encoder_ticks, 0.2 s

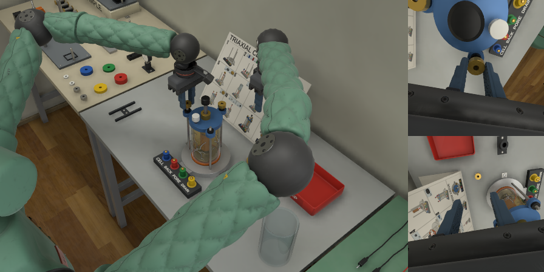R joints 128 17 -124 79 -50 79 135, 871 -28 294, 0 0 -100, -100 -4 0, 47. L joints 116 45 -102 107 108 -90 153, 732 181 241, 0 0 -100, -100 -4 0, 27. Torso joints 524. Base. Camera 82 -666 1151, 46 54 -71, 76 -65 -1
3502,2244,633,2948,1474,2950,3583,47,3362,2555,882,3268,3280,1022,3791,27,524,0,0,2048

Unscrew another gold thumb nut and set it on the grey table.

3501,2238,635,2947,1476,2950,3588,47,3375,2557,894,3262,3295,1003,3788,0,524,0,0,2048
